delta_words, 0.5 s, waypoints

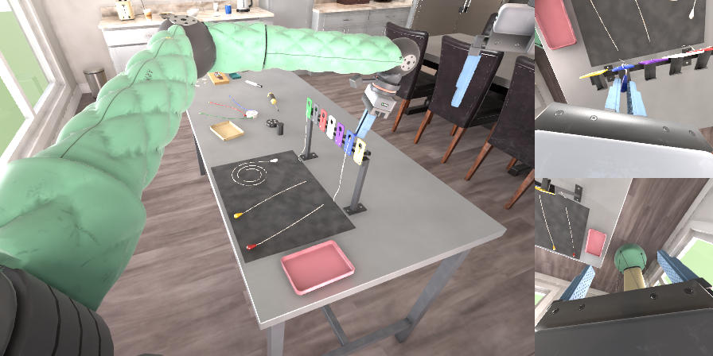R 340 171 377, 0 100 0, 84 0 -54, 110. L 267 399 711, -26 97 -3, 7 5 100, 12. Camera 658, 0 62 78, 100 1 0

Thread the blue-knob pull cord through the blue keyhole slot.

R right 0 tipaway 0 L down 7 away 5 tipaway 1 ccw 20 tipleft 5 close 3
